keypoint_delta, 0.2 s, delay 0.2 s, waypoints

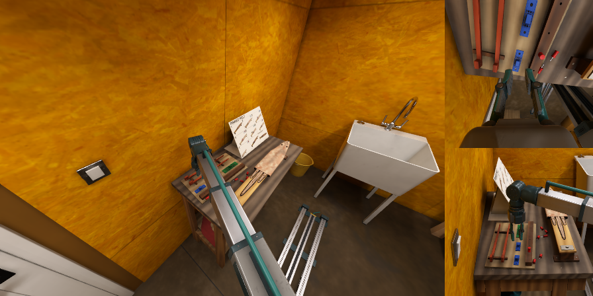R -124 657 584, 1 100 0, 86 -1 -50, 24. Base. Camera 788, 0 62 79, 100 0 0

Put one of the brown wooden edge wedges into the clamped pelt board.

R433535514505500511490501492 B500500500
